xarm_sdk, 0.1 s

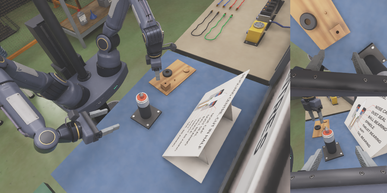R 467 -184 244, 23 86 -45, 96 -27 0, 80. L 425 177 149, 1 0 -100, 65 -76 1, 66. Base. Camera 850 -328 832, -45 41 -79, 79 60 -14
right.set_servo_cartesian([466.9, -183.7, 244.3, -179.4, -63.0, 74.1])
right.set_gripper_position(615)
left.set_servo_cartesian([424.7, 176.6, 149.4, 179.6, -0.1, 40.5])
left.set_gripper_position(513)
base.move(0.0, 0.0, 0.0)

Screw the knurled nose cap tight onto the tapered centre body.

right.set_servo_cartesian([467.0, -183.7, 244.2, -179.5, -63.0, 74.1])
left.set_servo_cartesian([414.5, 221.6, 121.8, 179.7, -0.1, 44.0])
base.move(0.2, -0.2, 0.0)
